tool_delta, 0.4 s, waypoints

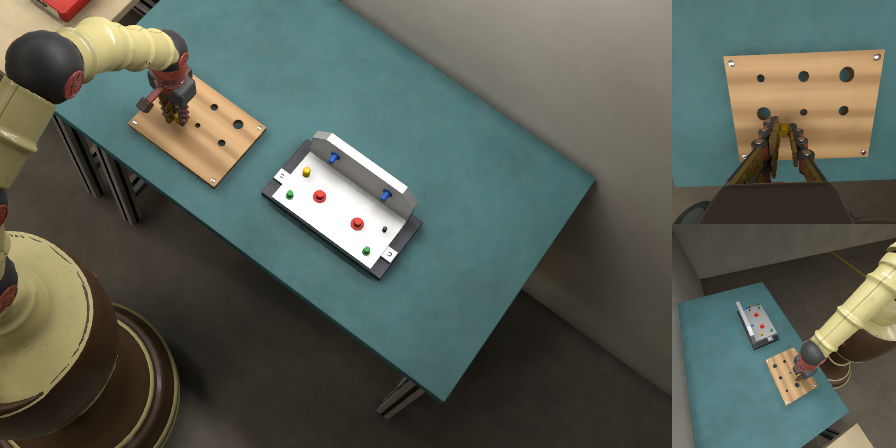R -184 1729 862, 0 100 0, 81 0 -59, 14. Base. Camera 1783, 9 94 33, 100 -10 0

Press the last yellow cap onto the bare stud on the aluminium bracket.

R506546438501501500486 B500501500
